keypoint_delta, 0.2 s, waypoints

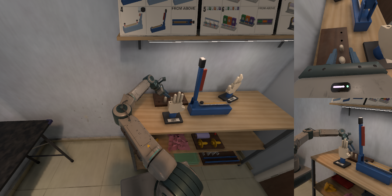R 176 593 719, 74 67 6, 9 0 -100, 39. Base. Camera 705, 0 66 75, 100 0 0

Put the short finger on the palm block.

R508524507499500501499500501 B500500500
